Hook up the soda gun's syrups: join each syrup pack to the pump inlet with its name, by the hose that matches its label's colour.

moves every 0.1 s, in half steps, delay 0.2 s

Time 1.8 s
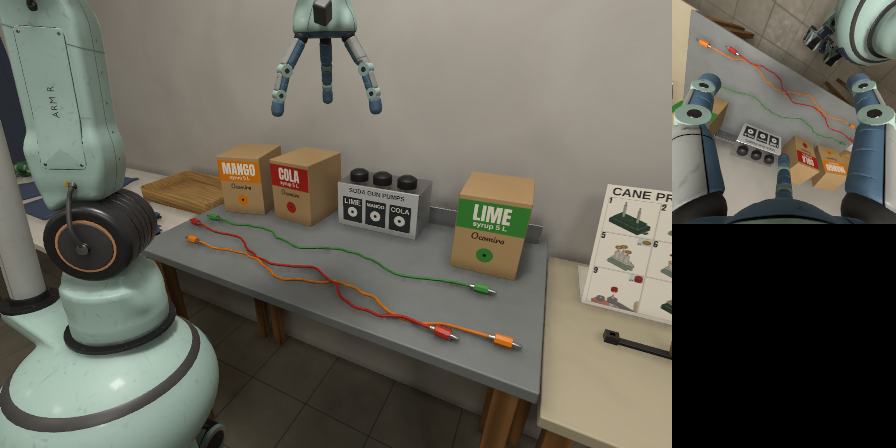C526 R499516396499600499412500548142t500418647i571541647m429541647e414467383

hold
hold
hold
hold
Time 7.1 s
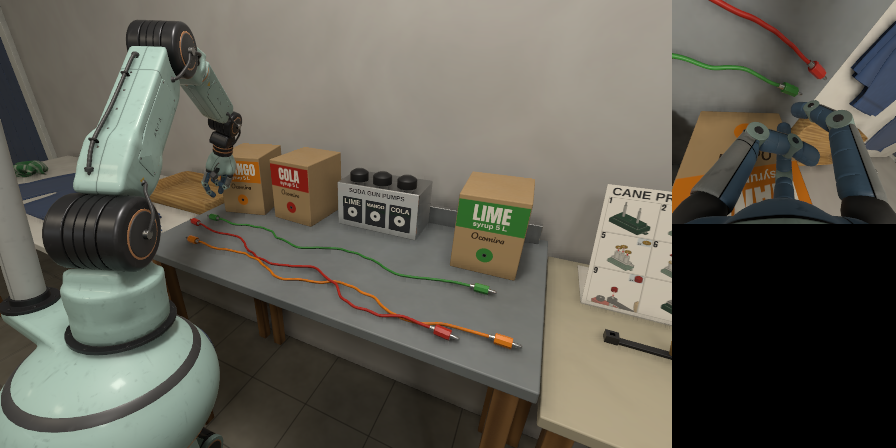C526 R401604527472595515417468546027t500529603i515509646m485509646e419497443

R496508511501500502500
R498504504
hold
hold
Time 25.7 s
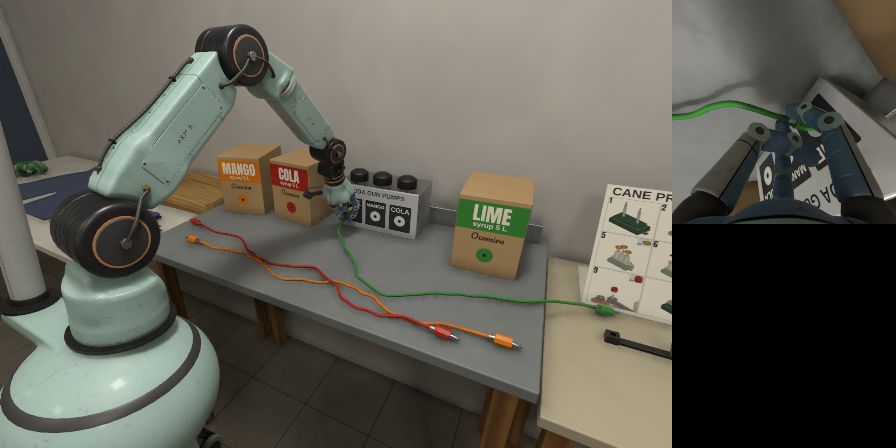C526 R506616502516594530546466582018t500528602i511504647m489504647e455500432

R511496522t500500499i487507496m514507497
R514498525
R512498523
Rt500500501i498510504m506509502
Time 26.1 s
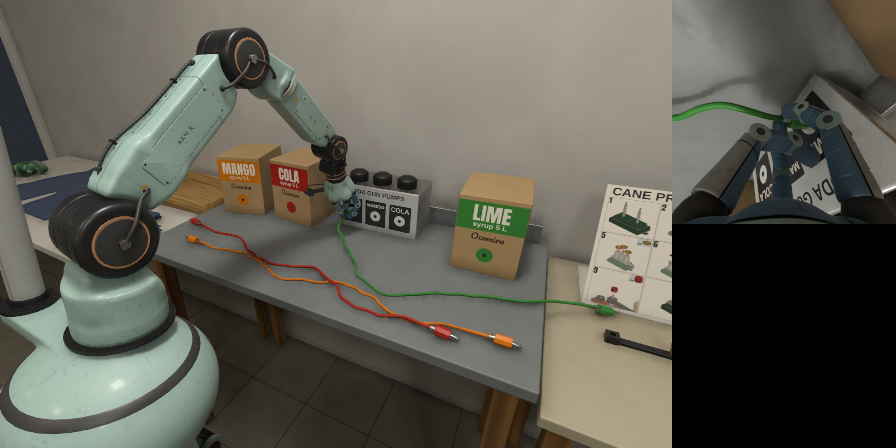C526 R507615505516594529546466582017t500528601i510500645m488500646e455501433

Ri497518504m509516502
Ri498521505m508517502
R509500516i500522504
Ri498521502m508517499
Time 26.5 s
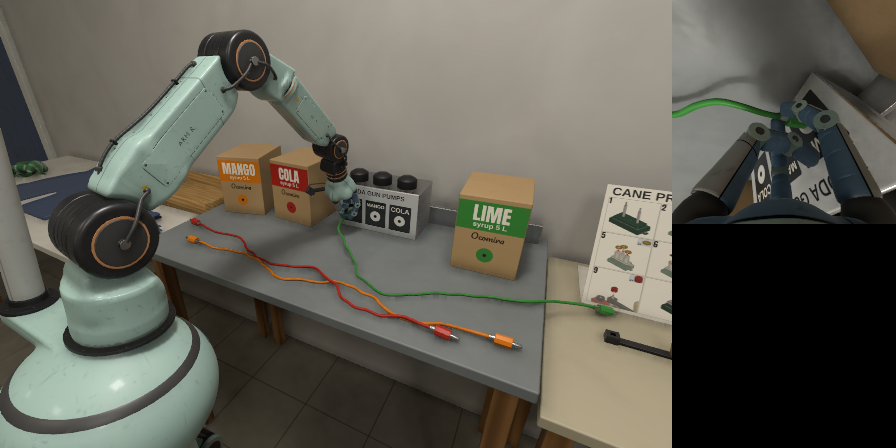C526 R507614505516594529546467582017t500528602i511499647m489499647e456502433

Rm508517498
R506498511
R501498502
R498498494
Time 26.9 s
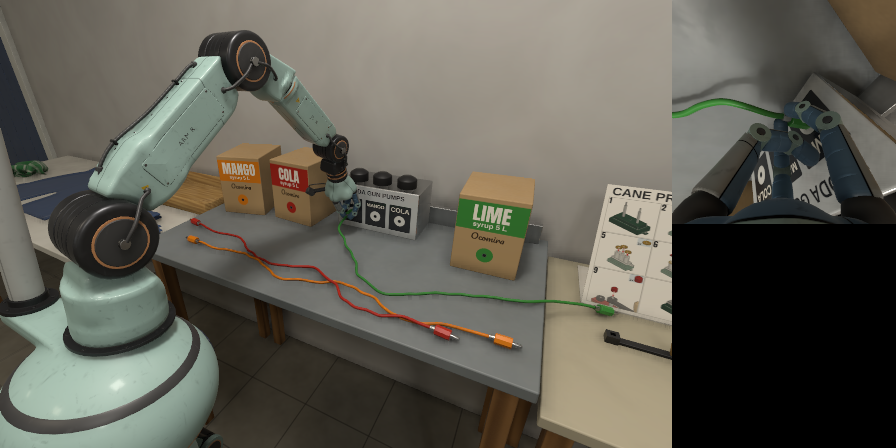C526 R507615505516594529546467583018t500528602i511503648m489502647e456503433

R496498491
R496498495
Ri494487494m504488497
R500496503m506479494
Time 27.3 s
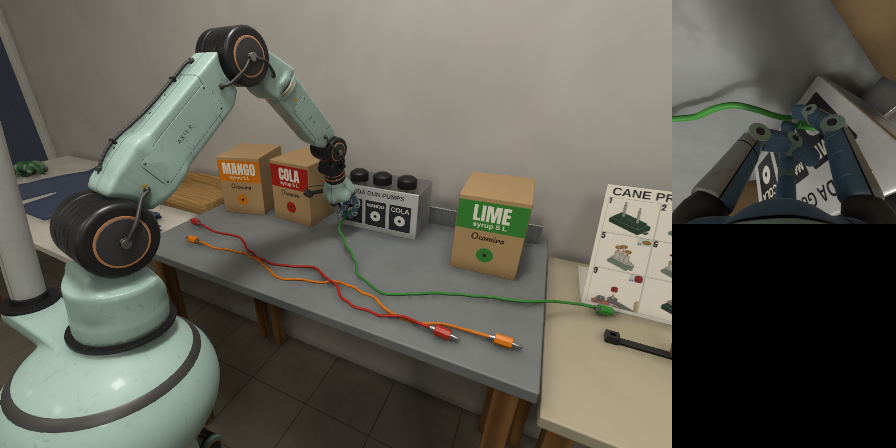C526 R506615503516594530546466582026t500528602i512513650m489513648e455500432

Ri494489494m507478493
Ri499499499m504488496
Ri496497498m507487494
hold
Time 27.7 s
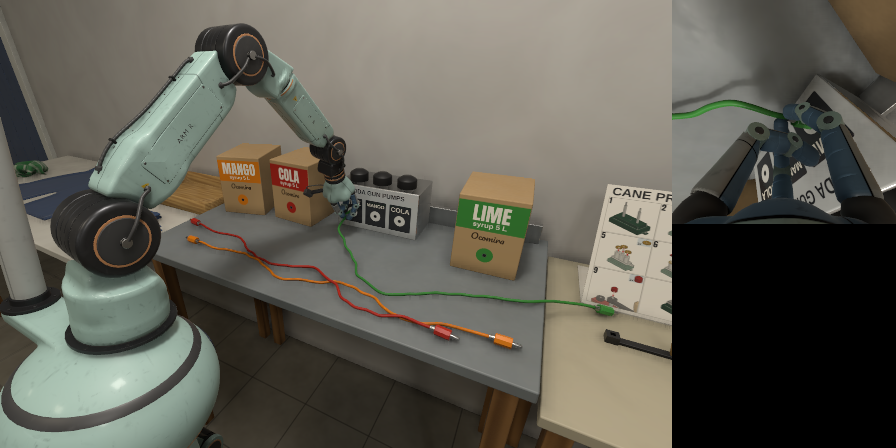C526 R506615503517594530545465582016t500528602i509502645m489501647e455500432

hold
Rt500500499i504504499m498504498
Ri505506500m497510500
Ri505506501m497511501
Rt500500501m498509501
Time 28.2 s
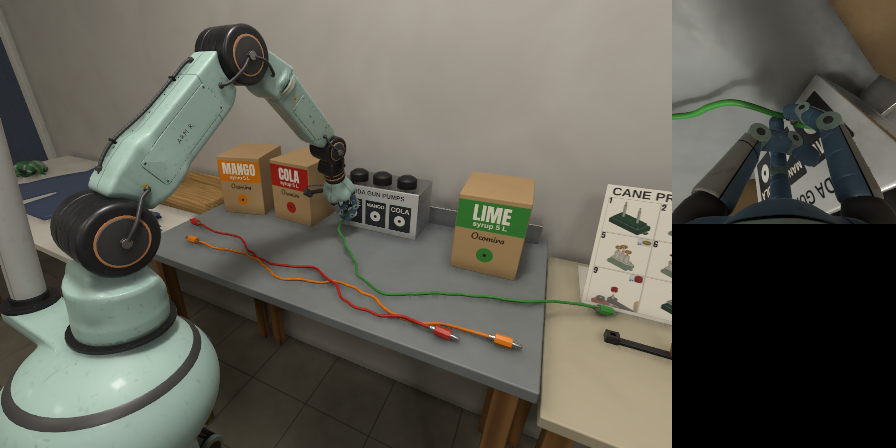C526 R506615503517594530545465582017t500528602i510503645m489497646e455500432

hold
Rm499502500
hold
hold
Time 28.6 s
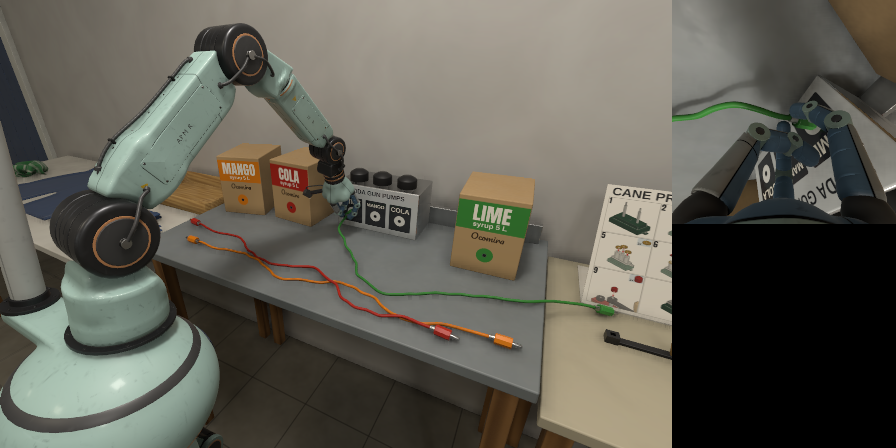C526 R506615503517594530545465582024t500528602i514508646m486507646e455500432

hold
R496490495
R491476492500498500500
R473462488500492500500
R452456486500486500500
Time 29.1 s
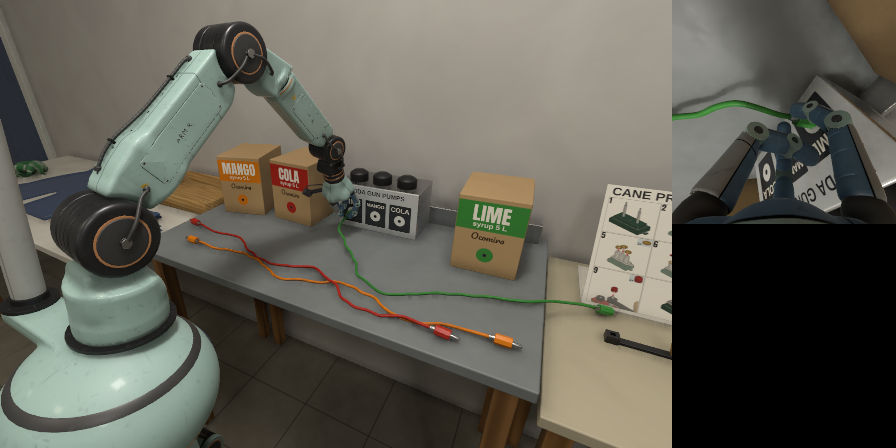C526 R505613502517594530545465582025t500528602i514508646m486508646e454499431

R430460490500480500500
R411468494498472501500
R403474500498468501500
R399478506500466500500
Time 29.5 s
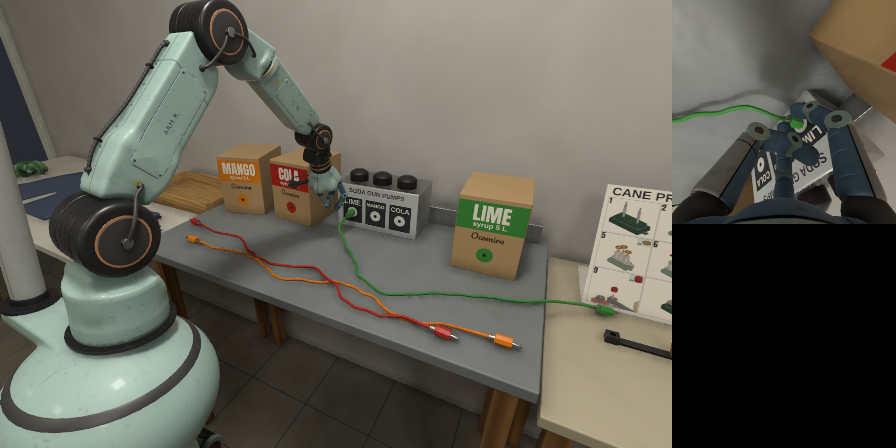C526 R493605500513594532535465587025t500528602i514508646m485508646e448491426

R398482511500466500500
R398484514498464501500
R398488517498464501500
R399492518498464501500
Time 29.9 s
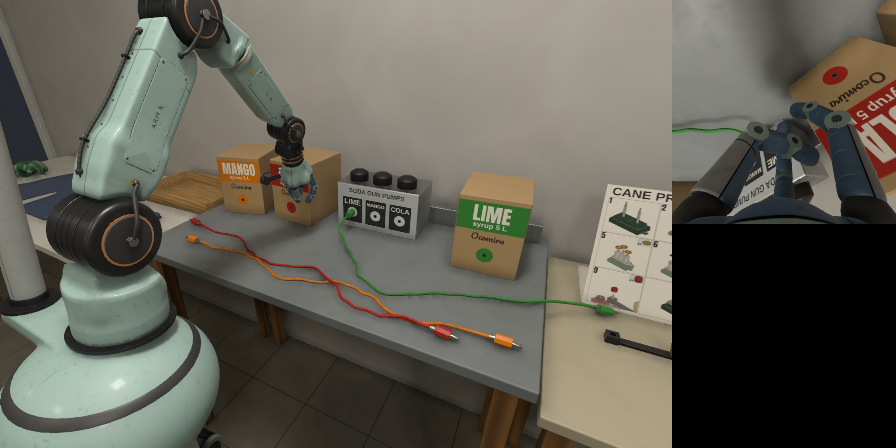C526 R473601501506594534514465593025t500528602i514508646m485508646e439484422

R400494523500464500500
R400496523501464502500
R400498523500464503500
R398500521498462501500
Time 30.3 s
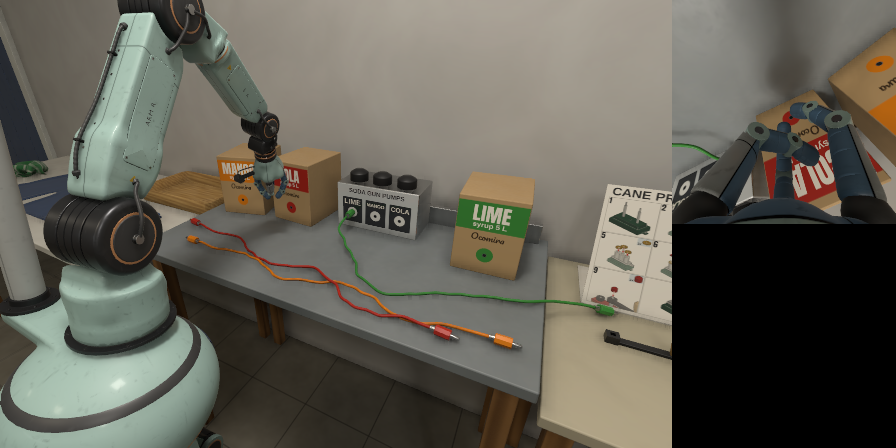C526 R448598505496594534485466593025t500528602i514508646m485508646e431482422

R400502523500464500500
R401504524501464502500
R398508524501464502500
R400512523500464500500
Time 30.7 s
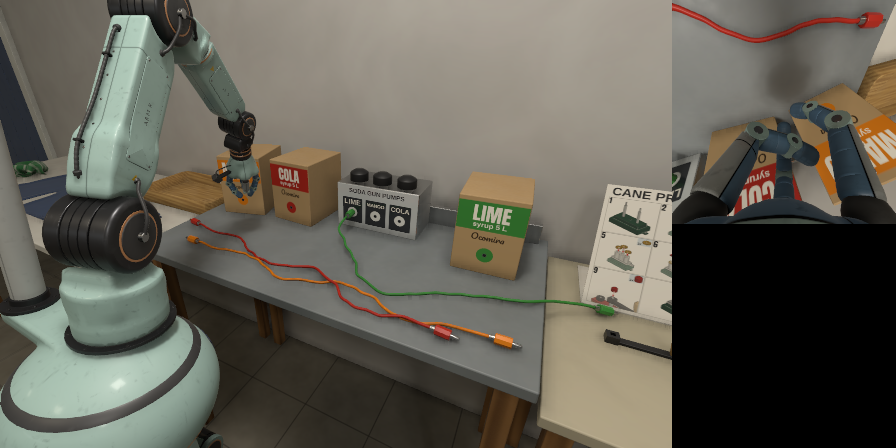C526 R429598509488594531464466587025t500528602i514508646m485508646e425483425

R401514524500464500500
R402518523500464503500
R407520522500466503500
R414522519501470502500
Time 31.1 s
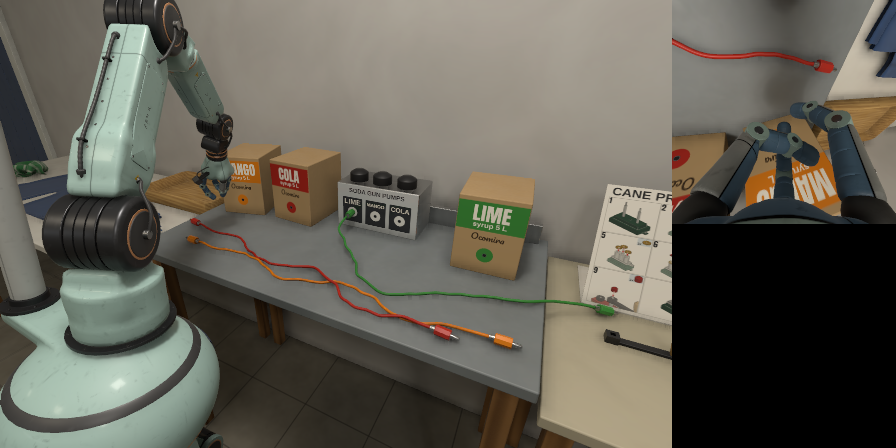C526 R403601515479594526439467571025t500528602i514508646m485508646e419486431

R438518514501478502500
R464510509500488500500
R482504506500494500500
R491504502
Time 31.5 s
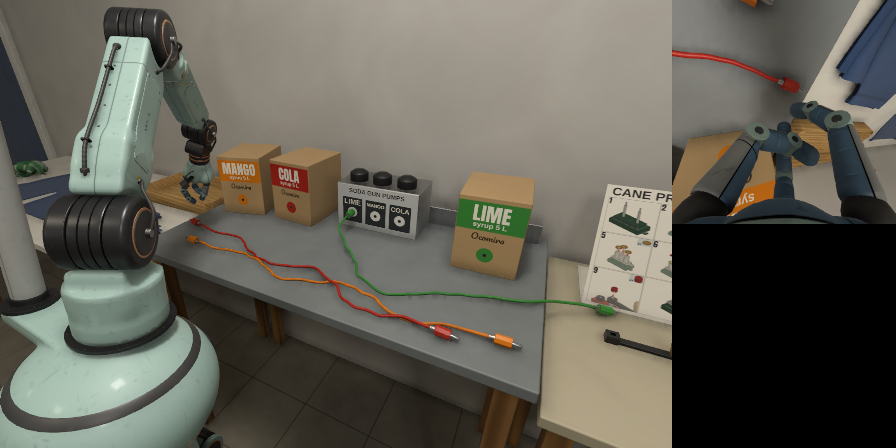C526 R388605519474594521426466559025t500528603i514508646m485508646e413492438

R496502501501498502500
hold
hold
hold
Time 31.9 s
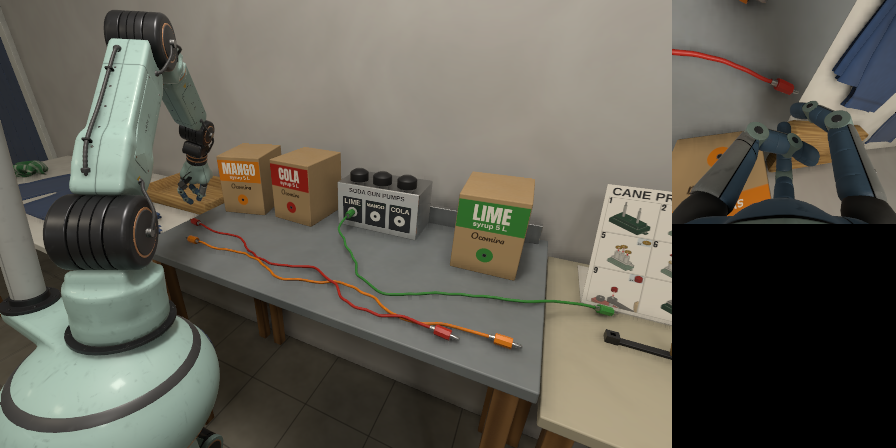C526 R385606519473594521425466556025t500528602i514508646m485508646e411493439

hold
hold
R502516496
R505534494500502500500
R506556491
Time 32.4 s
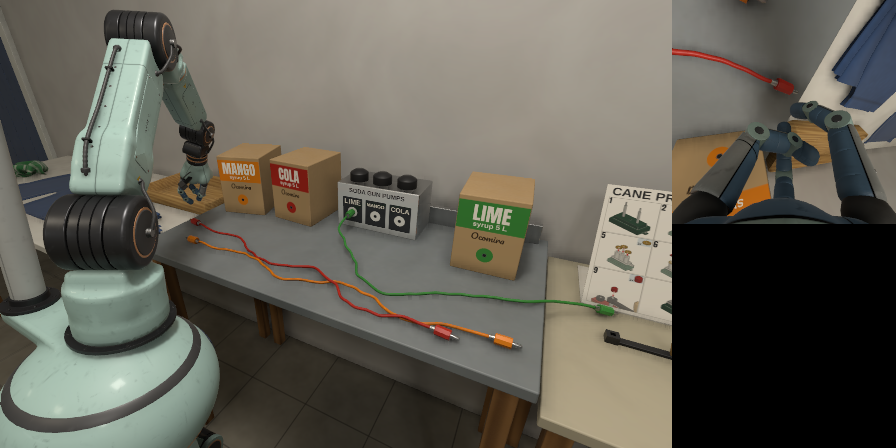C526 R385606519473594521425466556025t500528602i514508646m485508646e412493439

R507572490500502500500
R506570491
R504558495
R498536501
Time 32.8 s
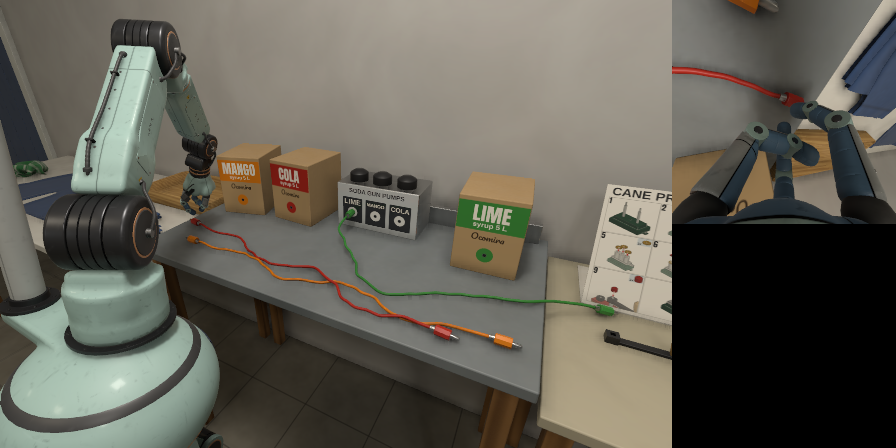C526 R386617518473594521425465557025t500528602i514508646m485508646e412497443

R494520505
R492508503
R495502504
R497500502
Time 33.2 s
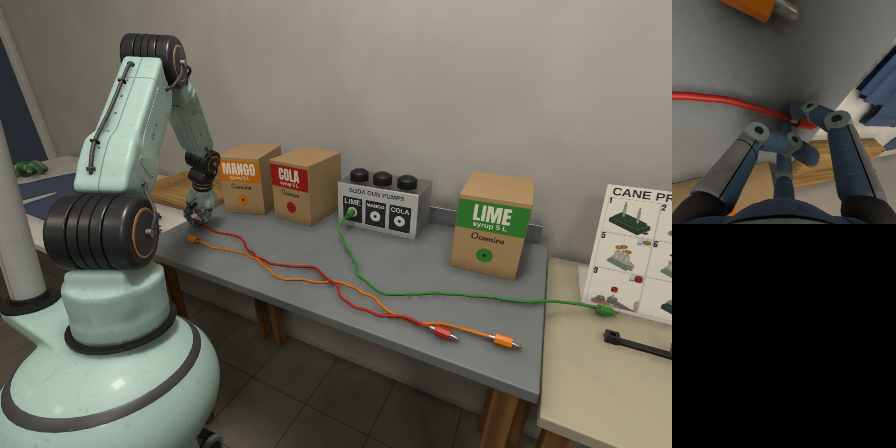C526 R386626517473594521425465557025t500528602i514508646m485508646e411502448

hold
hold
hold
Ri494497500m506496500
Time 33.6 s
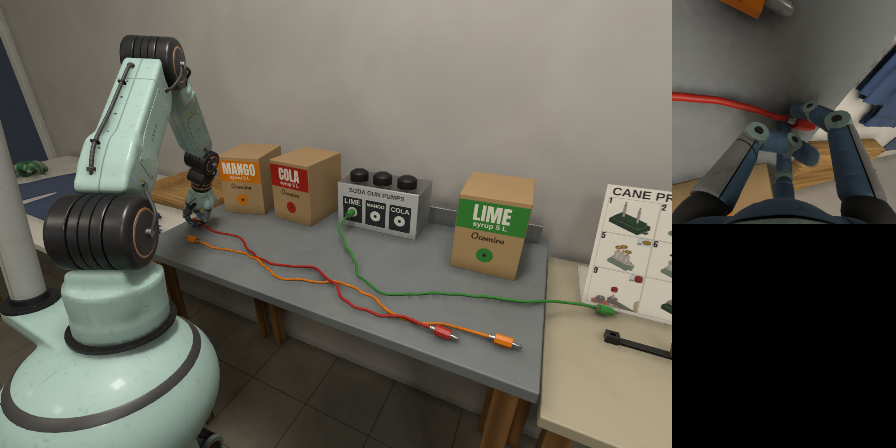C526 R385626518473594521425465557025t500528603i514508646m485508646e411503448

hold
Ri495497500m505497500
Ri494497499m506497499
Ri491496498m509497498
Ri489495497m512496496
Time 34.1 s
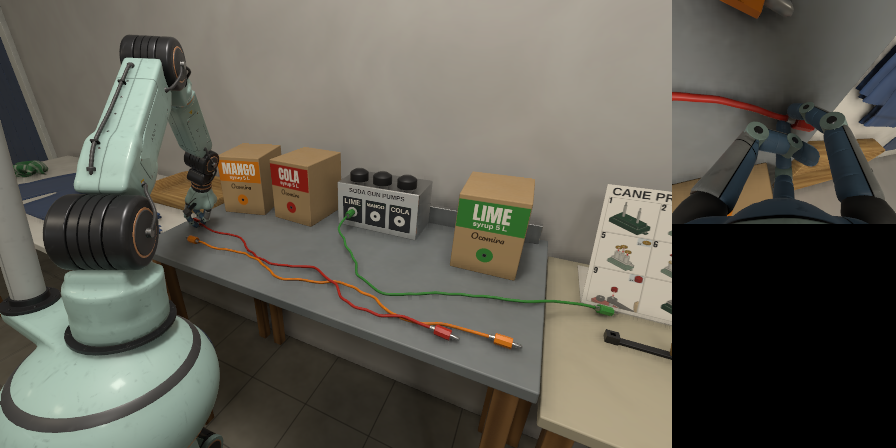C526 R385626518473594521425465557020t500528602i512506647m488506648e411503448

Rt500500499i487495495m514496494
Rt500500498i485495492m515497492
Ri486497493m515498493
hold
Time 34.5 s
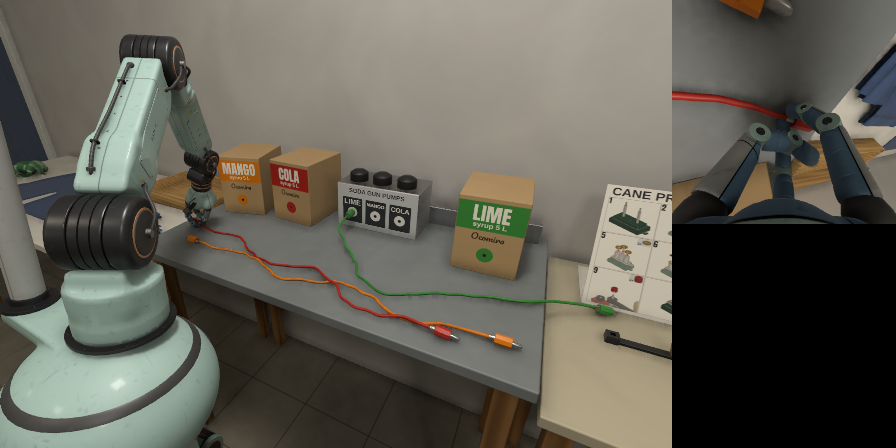C526 R385626518473594521426465557018t500528602i511505649m489505649e411502448

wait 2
R500492497499502498500
R500480490499504498500
R502468469500510500500
R504464449500516500500
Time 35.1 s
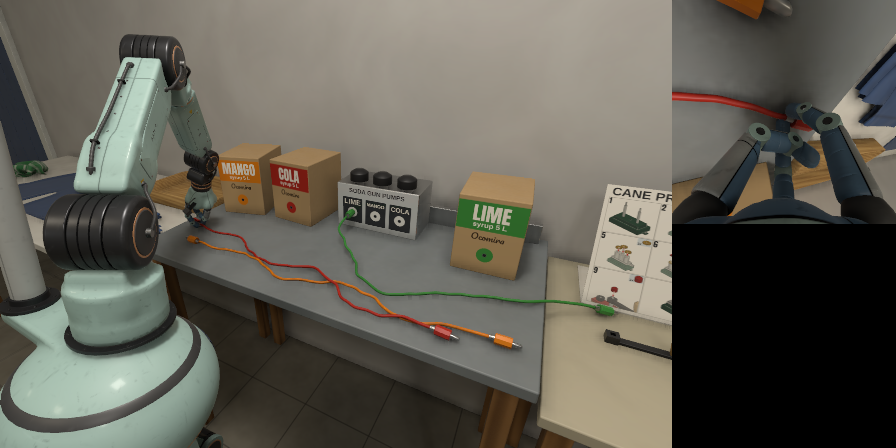C526 R385626518473594521426466558018t500528601i511505648m489504648e411502447

R510464433500524500500
R518468424500530500500
R530472430500534500500
R540474443500536500500
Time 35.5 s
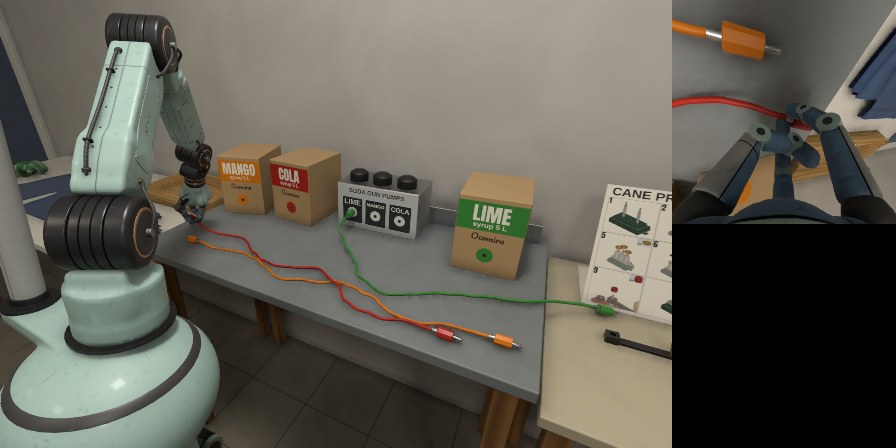C526 R386619510475594524431466564018t500528600i511505648m489504648e411492439

R548476457498534501500
R552478466498536501500
R555480474500536500500
R557482480500536500500
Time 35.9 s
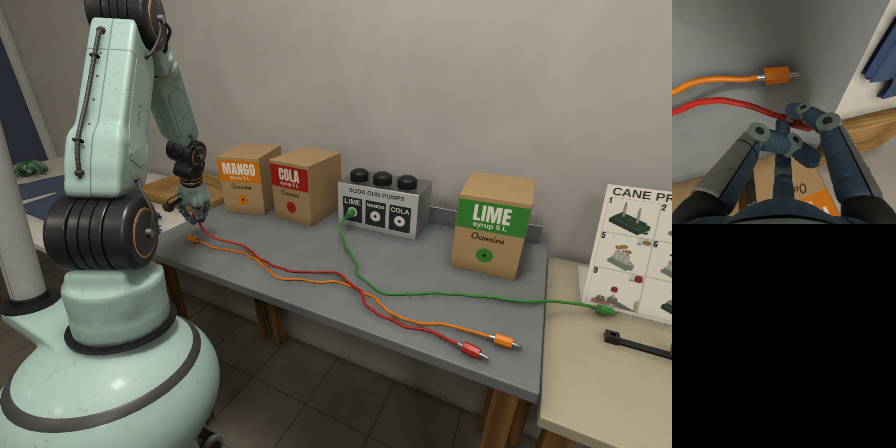C526 R393613496482594530450465579018t500528600i511504648m489504648e414483427

R564482485499536498500
R567484492497536500500
R568486497498536501500
R570486500500538500500
